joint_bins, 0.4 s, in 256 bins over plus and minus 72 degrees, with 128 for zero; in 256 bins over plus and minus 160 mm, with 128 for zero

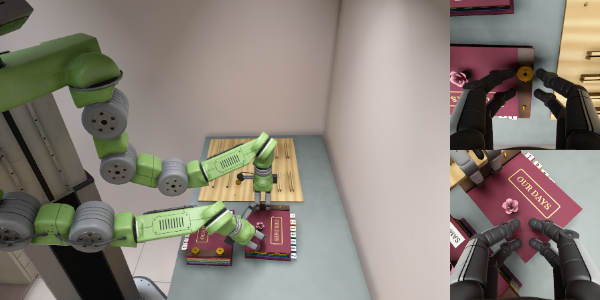R joints -56 39 17 31 39 -67 71, 405 422 67, 3 58 -82, 100 -5 0, 12, tips 18 -14 146, 18 14 147, -18 14 147, -18 -13 147. L joints 56 -4 50 62 128 137 19, 326 561 66, 0 0 -100, -60 80 0, 31, tips 19 23 147, 18 -23 146, -18 -22 146, -18 23 146. Torso joints 693. Base. Camera 864 -87 904, -61 55 -57, 70 71 -7

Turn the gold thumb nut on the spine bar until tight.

128 128 128 128 128 128 128 24 128 128 128 128 128 128 128 128 128 128 128 128 131 133 115 139 123 135 200 62 128 128 128 128 128 128 128 128 128 128 128 128 128 128 128 128
